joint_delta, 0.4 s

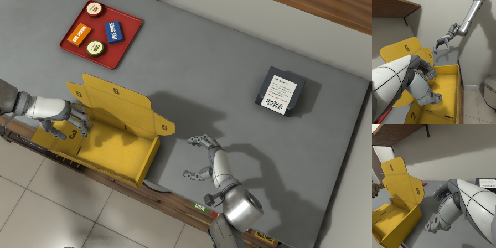R joints 72 80 -110 103 52 25 80, 638 -292 129, -3 76 -64, 96 20 20, 73, tips 11 6 134, 25 96 135, 6 96 135, -11 97 131. L joints 44 49 -46 123 71 -48 18, 560 33 152, -11 -40 -91, -55 79 -28, 49, tips 13 -18 134, 25 -83 135, 7 -83 136, -11 -84 131. Torso joints 748. Base. Camera 327 -431 1253, 33 16 -93, 42 -91 -1

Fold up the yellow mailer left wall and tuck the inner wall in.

R516490468462385596461501t500500500i500500500m500500500 L418507542542387501684501t499500500i500500500m500500500r500500500 B500500500
